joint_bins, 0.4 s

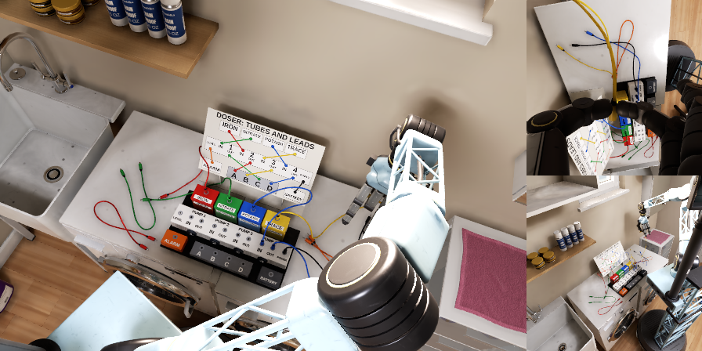R joints 41 44 47 90 148 -65 7, 751 -122 425, -8 3 -100, -99 -13 7, 4, tips 0 -15 159, 30 95 176, 0 12 161, -30 101 174. Torso joints 764. Base. Camera 169 -161 1401, 39 28 -88, 64 -76 5

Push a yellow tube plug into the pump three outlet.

137 114 142 125 134 109 105 0 128 128 128 128 128 128 128 128 128 128 128 128 128 128 128 128
